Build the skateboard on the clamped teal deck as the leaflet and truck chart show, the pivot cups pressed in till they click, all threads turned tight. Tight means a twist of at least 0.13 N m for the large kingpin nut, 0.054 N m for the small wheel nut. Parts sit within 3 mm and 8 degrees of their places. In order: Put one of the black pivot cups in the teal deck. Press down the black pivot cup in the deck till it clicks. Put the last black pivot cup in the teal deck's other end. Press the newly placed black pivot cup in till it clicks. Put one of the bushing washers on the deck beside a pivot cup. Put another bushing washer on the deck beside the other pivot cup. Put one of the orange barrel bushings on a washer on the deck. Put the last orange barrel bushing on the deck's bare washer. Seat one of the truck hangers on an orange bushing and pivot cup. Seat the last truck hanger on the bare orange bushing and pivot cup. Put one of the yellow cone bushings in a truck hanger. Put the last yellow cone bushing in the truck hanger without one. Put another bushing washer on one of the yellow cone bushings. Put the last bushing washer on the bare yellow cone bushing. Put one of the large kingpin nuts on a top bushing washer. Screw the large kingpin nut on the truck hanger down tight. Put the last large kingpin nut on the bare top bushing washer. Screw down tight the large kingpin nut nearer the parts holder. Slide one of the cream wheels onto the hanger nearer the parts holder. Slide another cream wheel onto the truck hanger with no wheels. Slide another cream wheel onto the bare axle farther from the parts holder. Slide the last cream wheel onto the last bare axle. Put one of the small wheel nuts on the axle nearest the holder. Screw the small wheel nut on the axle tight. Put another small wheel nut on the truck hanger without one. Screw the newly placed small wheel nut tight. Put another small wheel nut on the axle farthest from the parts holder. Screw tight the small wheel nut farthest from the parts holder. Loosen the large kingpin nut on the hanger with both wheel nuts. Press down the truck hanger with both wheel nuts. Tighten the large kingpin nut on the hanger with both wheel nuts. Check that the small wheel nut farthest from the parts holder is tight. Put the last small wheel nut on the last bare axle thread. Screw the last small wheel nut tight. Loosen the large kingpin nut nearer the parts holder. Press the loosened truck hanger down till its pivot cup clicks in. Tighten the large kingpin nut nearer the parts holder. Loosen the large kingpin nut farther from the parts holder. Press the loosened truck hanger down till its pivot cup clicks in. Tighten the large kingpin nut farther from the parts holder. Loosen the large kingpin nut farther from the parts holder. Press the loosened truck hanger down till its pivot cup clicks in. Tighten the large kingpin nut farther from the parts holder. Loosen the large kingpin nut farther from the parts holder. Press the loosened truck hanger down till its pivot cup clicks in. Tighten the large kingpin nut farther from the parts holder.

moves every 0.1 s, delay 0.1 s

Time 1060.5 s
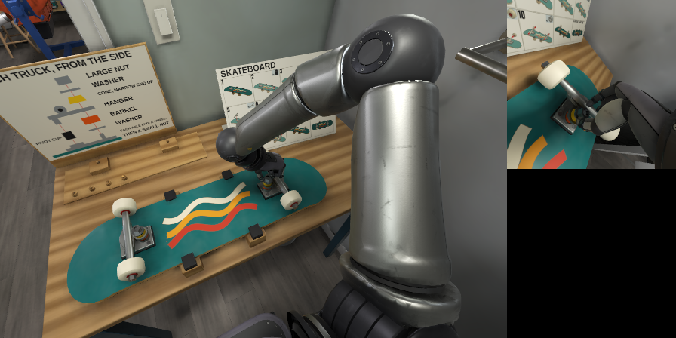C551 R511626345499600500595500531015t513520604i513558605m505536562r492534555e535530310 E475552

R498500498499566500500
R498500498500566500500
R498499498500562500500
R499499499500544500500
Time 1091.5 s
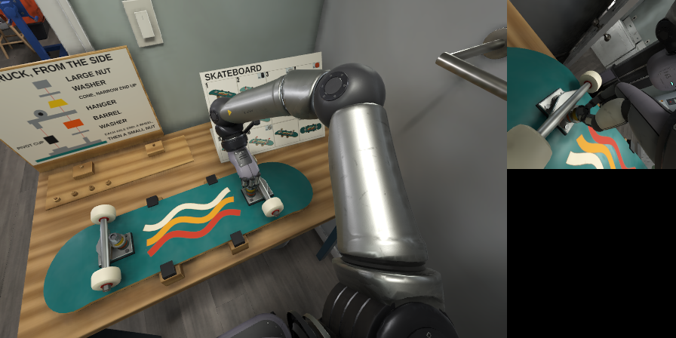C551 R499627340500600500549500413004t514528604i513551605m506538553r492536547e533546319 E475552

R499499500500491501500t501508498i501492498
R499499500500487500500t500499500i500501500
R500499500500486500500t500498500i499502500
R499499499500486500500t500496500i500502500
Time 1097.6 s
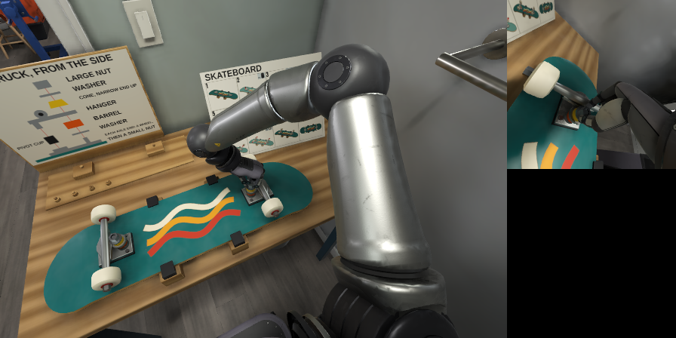C551 R499627340500600500600500501005t511526604i513550605m505538553r492536547e530539315 E475552

hold
hold
hold
R499499499500507500500
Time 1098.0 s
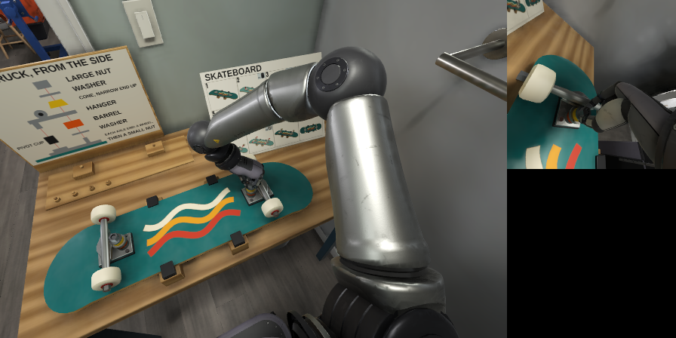C551 R499627340500600500600500493005t511526604i513550605m505538553r492536547e529539316 E475552

R499499499500512500500
R499499499500516500500
R498499498500516500500
R498499498500512500500
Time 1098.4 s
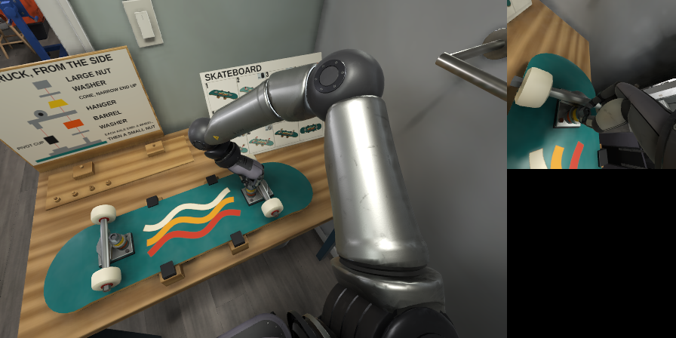C551 R499627340499600500598500481005t510526604i513550605m505538553r492536547e529540316 E475552

Rt515531484i506474487
hold
hold
R499499499500505500500
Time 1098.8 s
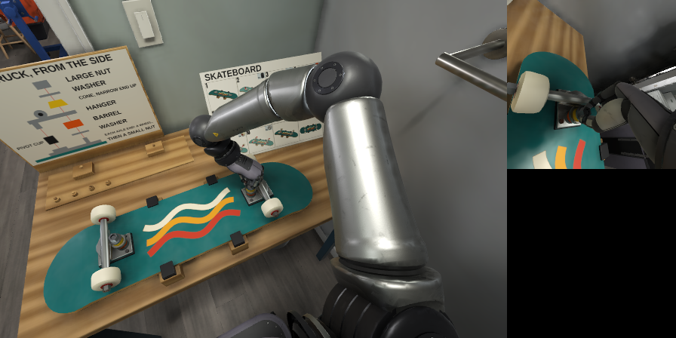C551 R499627340499600500597500474005t510527604i513550605m505538553r492536547e529541316 E475552

R499499499500509500500
R499499499500513500500
R499499499500513500500
R499499499501510500500
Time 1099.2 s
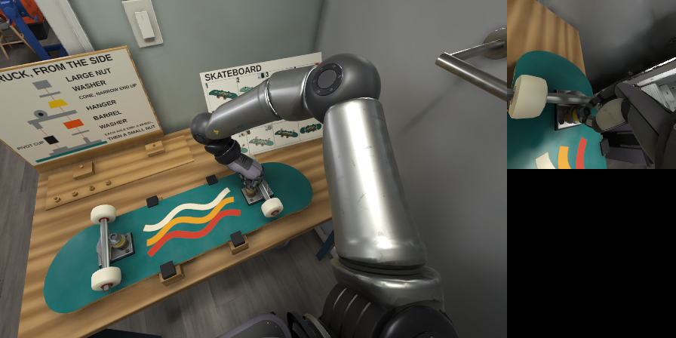C551 R499627340500600500594500465005t510527604i513550605m505538553r492536547e529542317 E475552

hold
hold
R498499499500501500500t517531484
hold
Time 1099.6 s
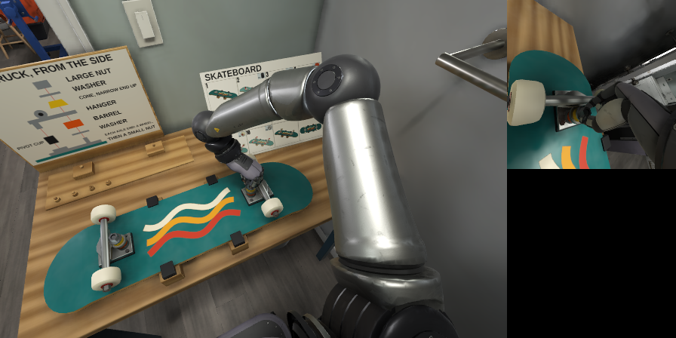C551 R499628340500600500591500460005t510527604i513550605m505538553r492536547e529542317 E475552

hold
R499499499500504500500
R498499499500508500500
R498499499500511500500
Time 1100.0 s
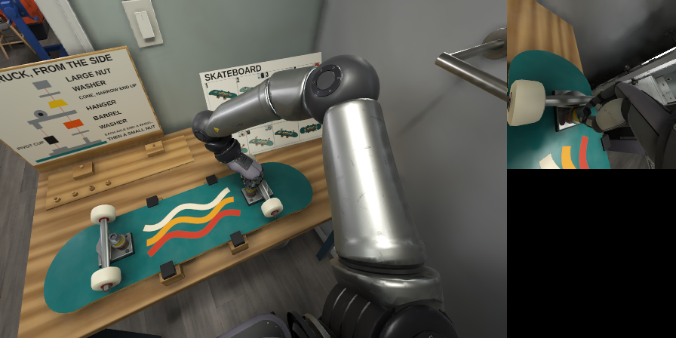C551 R499627340500600500591500458005t510527604i513550605m505538553r492536547e529542317 E475552

R498499499500511500500
R498499499500508500500
hold
hold
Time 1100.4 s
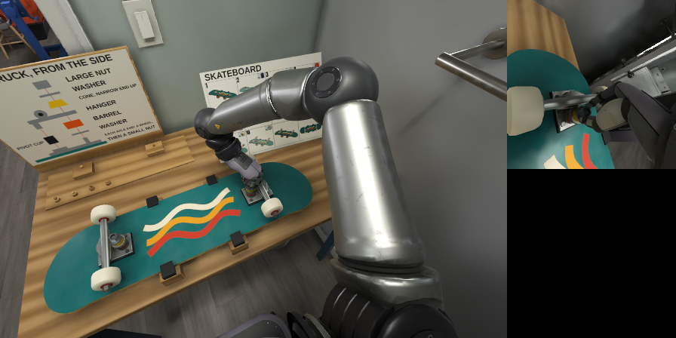C551 R499627340500600500586500450005t510527604i513551605m505538553r492536547e529543318 E475552

hold
R498499499500505500500
R498499499500508500500
R498499499500511500500
R498499499500511501500
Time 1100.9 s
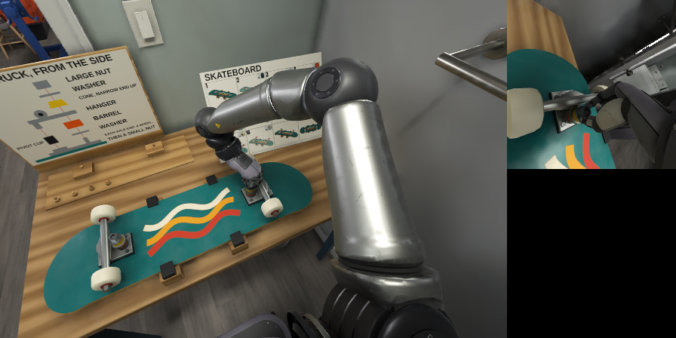C551 R499627340500600500585500447005t510527604i513551605m505538553r492536547e529544318 E475552

hold
R498499498500505500500
R497499497t511528486
Rt492507497i505475486
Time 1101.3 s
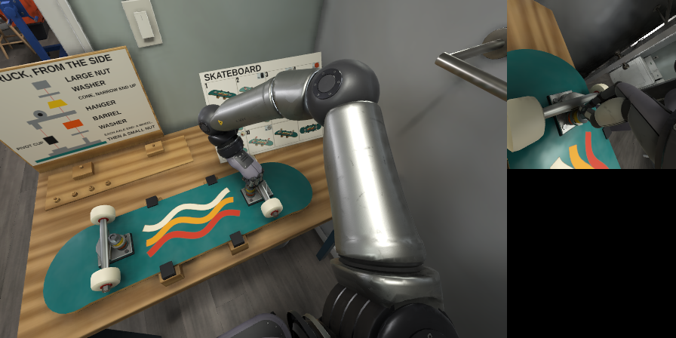C551 R500628340500600499579499439000t525547596i514546604m505538552r492536547e530544318 E475552

Rt490499503
hold
Rt493499502
R493498500501500501500
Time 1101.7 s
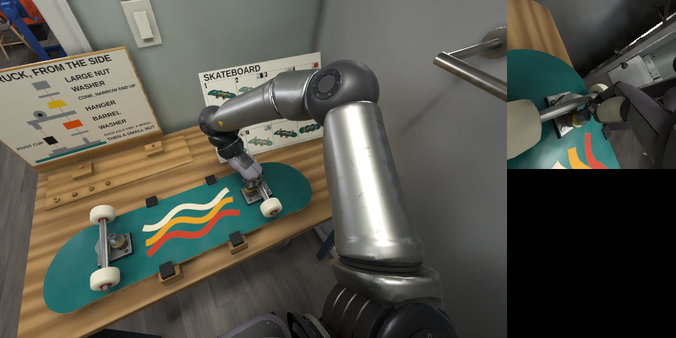C551 R500628340501600499579499438000t523554593i514544604m505538552r492536547e529544318 E475552

hold
R493498501501498501500t493498502i504479488m500500501r500500501
R493498501500493501500t493487507i501492495m500499504r500499503
R493498501500488501500t491472511i498509500m500499507r500497506
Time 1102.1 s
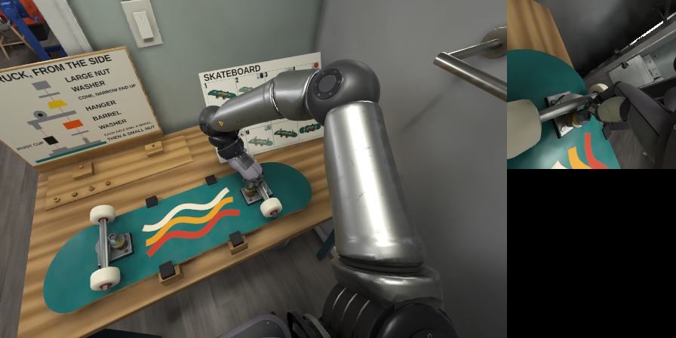C551 R500628340500600500579500439000t523554593i514544604m505538553r492536547e529544318 E475552

R493498501500486501500t493470511i498517500m500499505r500497506
R494498500500485500500t494470509i498516501r500499505
R495498500500486501500t493467508m500500502r500501504
R494498500500488501500t490463507i499504500
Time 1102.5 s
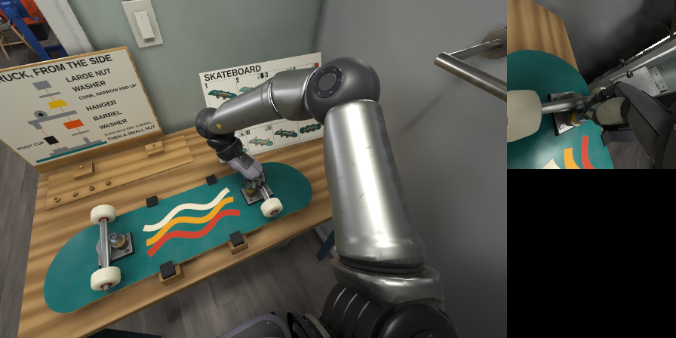C551 R500627340500600500587499451000t522544598i512560604m506537559r492533554e529543318 E475552

R492498501501492501500t487459506i500499500
Rt485456505m500500502
Rt484455504i501499501
Rt483454503
